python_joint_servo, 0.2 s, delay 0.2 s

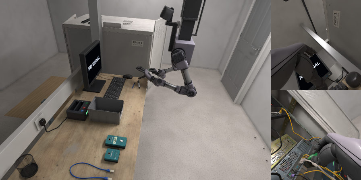R joints -36 19 100 84 47 29, 302 -462 765, 99 -3 -11, -2 -100 5, 7, tips 15 35 125, 21 56 124, 5 58 125, -12 43 56, -28 40 51. L joints -35 6 139 144 -11 -145, 388 132 1020, 96 -12 -25, -23 18 -96, 96, tips 15 12 123, 26 -105 124, 5 -106 125, -16 -106 122, -40 -102 103. Torso joints 442. Base. Camera 242 1543 1788, 10 -82 -57, -99 -16 6
right.servo_j([-0.632, 0.329, 1.740, 1.465, 0.817, 0.502])
right.gripper.move(0.007)
right.move_thumb(0.015, 0.035, 0.125)
right.move_index(0.021, 0.056, 0.124)
right.move_middle(0.005, 0.058, 0.125)
right.move_ring(-0.012, 0.043, 0.056)
right.move_little(-0.028, 0.040, 0.051)
left.servo_j([-0.614, 0.109, 2.431, 2.507, -0.196, -2.532])
left.gripper.move(0.096)
left.move_thumb(0.015, 0.012, 0.123)
left.move_index(0.026, -0.105, 0.124)
left.move_middle(0.005, -0.106, 0.125)
left.move_ring(-0.016, -0.106, 0.122)
left.move_little(-0.040, -0.102, 0.103)
torso.move(0.442)
base.move(0.000, 0.000, 0.000)

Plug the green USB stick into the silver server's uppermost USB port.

right.servo_j([-0.423, 0.262, 1.625, 1.479, 0.753, 0.400])
right.gripper.move(0.000)
right.move_thumb(0.015, 0.056, 0.117)
right.move_index(0.021, 0.053, 0.123)
right.move_middle(0.005, 0.042, 0.116)
right.move_ring(-0.012, 0.042, 0.056)
right.move_little(-0.027, 0.040, 0.051)
left.servo_j([-0.613, 0.109, 2.429, 2.506, -0.198, -2.530])
